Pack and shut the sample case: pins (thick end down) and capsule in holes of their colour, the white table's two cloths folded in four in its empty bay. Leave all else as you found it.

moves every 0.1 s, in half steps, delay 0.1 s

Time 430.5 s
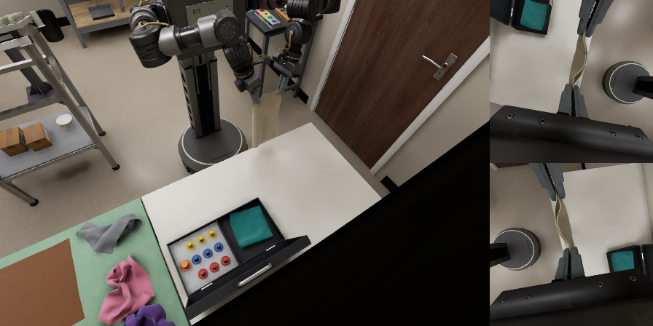C557 R521667429537593499549479415002e436613427 L543667442483593468451521585003e586611516

hold
hold
B504500498
B513500493
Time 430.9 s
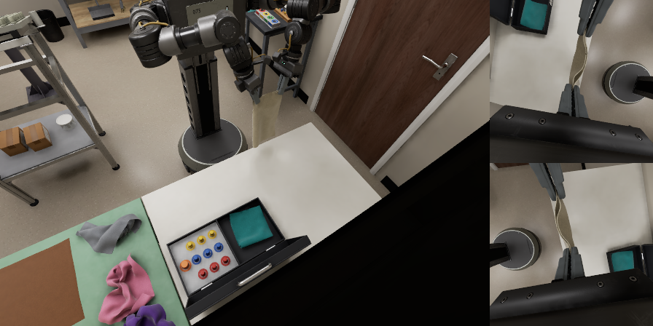C557 R521667429537593498549479415002e436613426 L543667442483593467451521585003e587611515

B525500486
L503504492 B537499480
R502506488 B547499474
L499504490 B554499471
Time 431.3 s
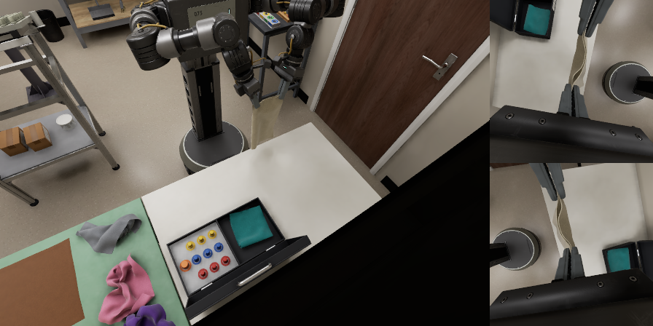C557 R520667413537593496544479413002e436613415 L544667425481593468455521587003e591611495

B559498468
B562498465
B562498467
B559498470
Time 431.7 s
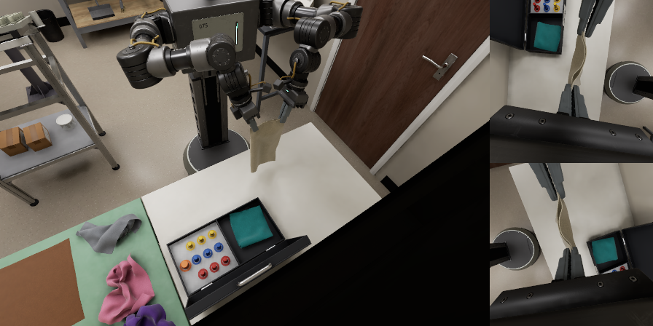C557 R517667384536593493535479409002e433613395 L541667394478593471464520591003e595611460

B555498470
B547499475
B538499481
L499496508 B527499486
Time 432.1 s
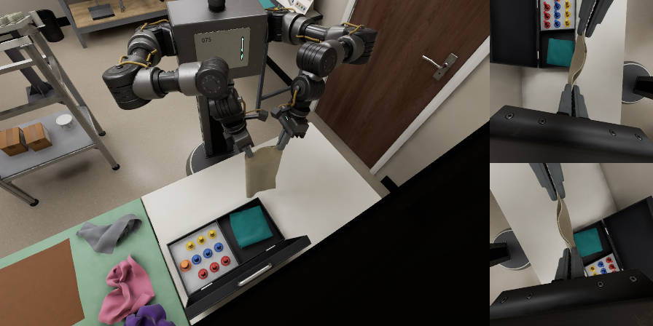C557 R513667361536593491528480406002e430613379 L538667368476593473471520594003e596611431

R501496508 L501496508 B514500492
hold
hold
hold
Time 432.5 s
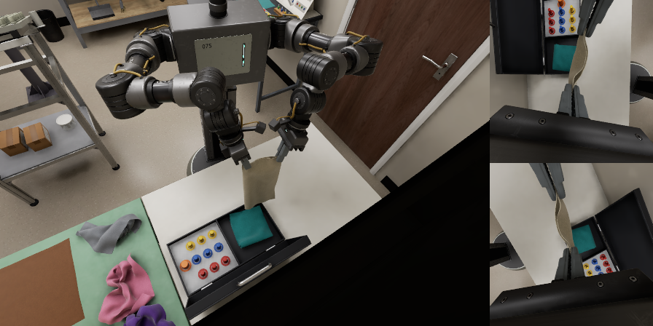C557 R512667357536593490527480406002e430613376 L537667365476593473472520594003e596611426

hold
hold
hold
hold
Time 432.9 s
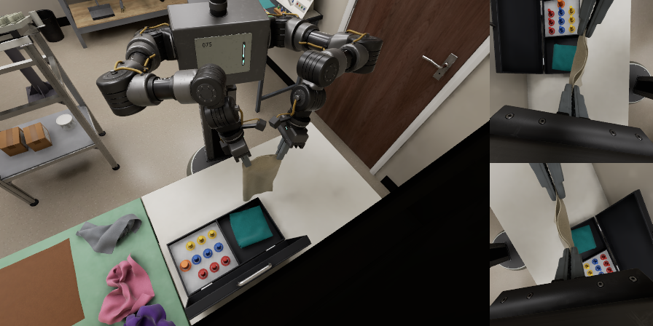C557 R512667358536593490527479406002e429613376 L537667365476593473472520594003e596611426

hold
hold
hold
hold
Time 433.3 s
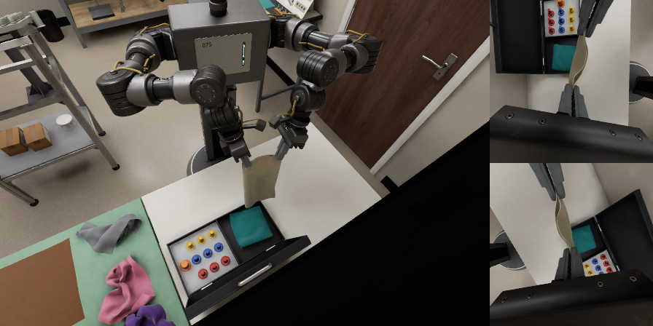C557 R512667358536593490527479406002e429613376 L537667365476593472472521594003e596611426

hold
hold
hold
hold
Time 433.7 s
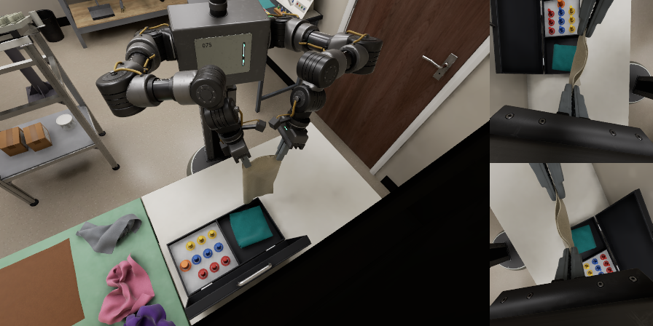C557 R512667358536593490527479406002e429613376 L537667365476593473472520594003e596611426

hold
hold
hold
hold
